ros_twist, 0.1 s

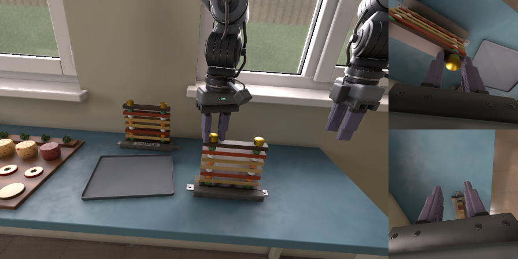R 276 -248 224, 0 0 -100, -100 -1 0, 38. L 277 61 184, 0 0 -100, -30 95 0, 33. Base. Camera -188 110 429, 89 0 -45, 4 -100 6

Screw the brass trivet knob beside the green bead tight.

right_twist: {linear: {x: 0.000, y: 0.000, z: 0.000}, angular: {x: 0.00, y: 0.00, z: 0.00}}
right_gripper: {position: 0.038}
left_twist: {linear: {x: 0.000, y: 0.000, z: 0.000}, angular: {x: 0.00, y: 0.00, z: 1.91}}
left_gripper: {position: 0.039}
cmd_vel: {linear: {x: 0.000, y: 0.000}, angular: {z: 0.00}}
